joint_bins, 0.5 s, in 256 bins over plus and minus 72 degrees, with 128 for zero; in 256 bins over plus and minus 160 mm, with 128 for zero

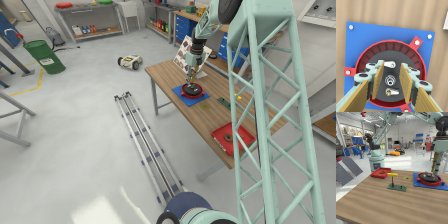R joints -34 52 71 0 57 151, 829 537 109, 1 0 -100, 89 -45 1, 36. Torso joints 153. Base. Camera 42 252 697, 52 34 -78, 55 -83 0

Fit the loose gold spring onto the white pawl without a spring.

132 132 121 128 131 123 35 128 128 128 128
